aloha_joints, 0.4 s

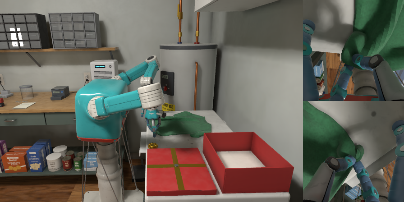R joints 105 60 -85 137 97 -76 -82, 321 -155 36, 8 1 -100, -100 0 -8, 0, tips 0 -5 123, 76 0 121, 0 7 126, -75 0 122. L joints 116 48 -88 134 -76 71 68, 292 97 51, 6 1 -100, 78 -62 4, 0, tips 0 6 123, 75 0 122, 0 -5 127, -75 0 122. Torso joints 327. Base. Camera 306 -1214 529, 0 96 -29, 100 -1 -2
[2.018, 0.834, -1.538, 2.341, -1.328, 1.245, 1.189, 0.00, 0.000, 0.006, 0.123, 0.075, 0.000, 0.122, 0.000, -0.005, 0.127, -0.075, 0.000, 0.122, 1.828, 1.049, -1.484, 2.395, 1.699, -1.322, -1.435, 0.00, 0.000, -0.005, 0.123, 0.076, 0.000, 0.121, 0.000, 0.007, 0.126, -0.075, 0.000, 0.122, 0.327, 0.000, 0.000, 0.000]

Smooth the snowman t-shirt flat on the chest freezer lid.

[2.023, 0.887, -1.574, 2.381, -1.357, 1.213, 1.473, 0.00, 0.000, -0.029, 0.088, 0.075, 0.000, 0.122, 0.000, 0.044, 0.061, -0.076, 0.000, 0.122, 1.822, 1.055, -1.487, 2.395, 1.692, -1.321, -1.442, 0.00, 0.000, 0.030, 0.087, 0.076, 0.000, 0.121, 0.000, -0.039, 0.063, -0.076, 0.000, 0.122, 0.327, 0.000, 0.000, 0.000]
